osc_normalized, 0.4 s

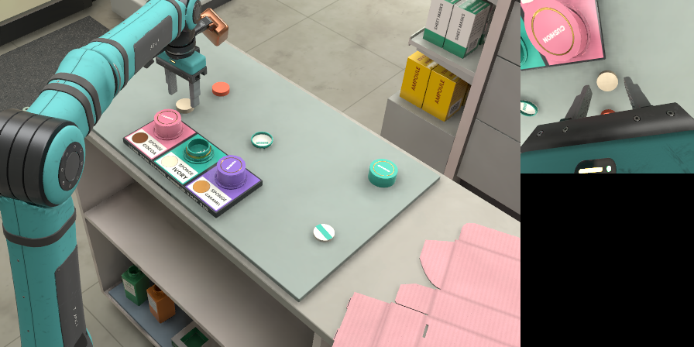R 664 271 53, 0 0 -100, 0 100 0, 59. Base. Camera -144 -603 1014, 55 44 -72, 64 -77 2

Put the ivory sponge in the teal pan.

[0.013, -0.007, -0.100, 0.000, 0.000, 0.000, -0.07, 0.000, 0.000, 0.000]
